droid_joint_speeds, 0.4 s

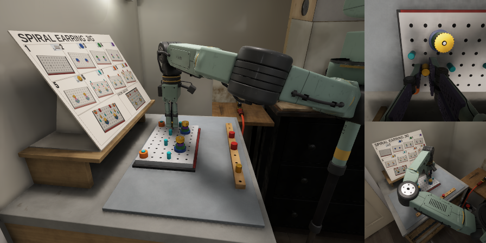R joints -40 105 86 96 75 93 122, 739 -90 61, 0 0 -100, 0 100 0, 13. Torso joints 619. Base. Camera 601 588 345, 14 -91 -38, -99 -14 -1

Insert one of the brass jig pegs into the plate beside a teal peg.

[0.00, -0.03, 0.03, 0.02, 0.03, -0.03, -0.01, 1.00, 0.000, 0.000, 0.000, 0.000]
